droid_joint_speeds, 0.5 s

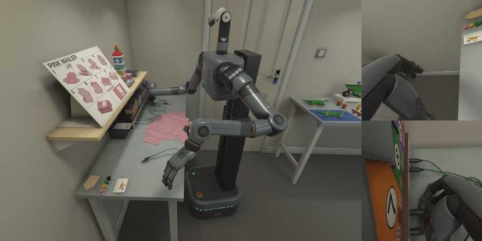R joints 10 26 6 72 -6 -76 132, 532 -573 24, 54 -5 -84, -53 -79 -29, 0, tips 11 41 105, 25 56 109, 6 45 63, -14 43 57. L joints -36 49 23 127 35 -65 37, 381 525 176, 0 0 -100, -88 -47 0, 96, tips 17 13 122, 29 -106 123, 6 -107 125, -18 -107 121. Torso joints 736. Base. Camera 443 1036 743, -13 -85 -51, -99 15 0

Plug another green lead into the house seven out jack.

[-0.08, 0.00, 0.03, 0.10, 0.01, -0.01, -0.02, 1.00, 0.005, 0.022, -0.017, 0.000, -0.018, -0.020, 0.000, 0.000, 0.000, 0.000, 0.000, 0.000, -0.02, -0.01, 0.01, 0.01, 0.00, 0.01, -0.01, 0.00, 0.000, 0.000, 0.000, 0.000, 0.000, 0.000, 0.000, 0.000, 0.000, 0.000, 0.000, 0.000, 0.000, 0.000, 0.000, 0.004]
